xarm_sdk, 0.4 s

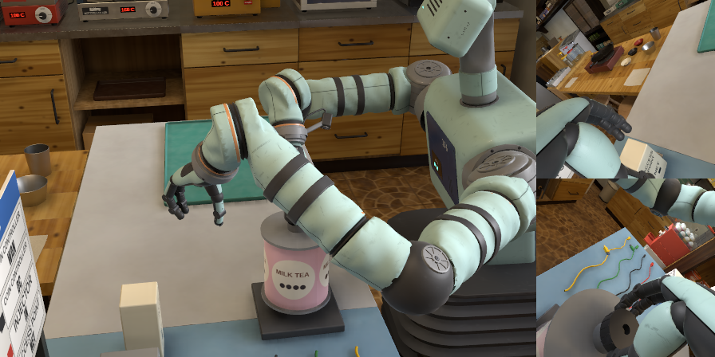R 408 146 218, 0 0 -100, -8 100 0, 38, tips 4 14 104, 22 63 105, 4 67 106. L 570 253 281, -8 -15 -99, -87 50 0, 50, tips 13 -8 105, 18 -71 106, 4 -70 106. Base. Camera 501 1094 776, -4 -89 -46, -100 5 -1
right.set_servo_cartesian([407.8, 146.1, 217.6, 179.9, 0.3, -175.7])
right.set_gripper_position(399)
right.move_thumb(4.2, 14.5, 103.8)
right.move_index(22.3, 62.5, 105.2)
right.move_middle(3.7, 67.4, 105.6)
left.set_servo_cartesian([570.0, 253.4, 280.9, -179.9, -9.8, -120.0])
left.set_gripper_position(526)
left.move_thumb(12.6, -7.9, 104.7)
left.move_index(17.7, -70.5, 105.6)
left.move_middle(3.8, -70.4, 105.6)
base.move(0.0, 0.0, 0.0)

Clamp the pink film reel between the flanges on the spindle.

right.set_servo_cartesian([410.4, 145.5, 217.5, 180.1, 0.5, -176.5])
right.set_gripper_position(605)
right.move_thumb(9.1, 3.6, 104.3)
right.move_index(20.4, 75.4, 105.3)
right.move_middle(3.8, 78.2, 105.6)
left.set_servo_cartesian([570.4, 253.6, 280.6, -180.0, -9.8, -120.0])
left.set_gripper_position(531)
left.move_thumb(12.8, -7.5, 104.7)
left.move_index(17.7, -70.7, 105.6)
left.move_middle(3.8, -70.4, 105.8)
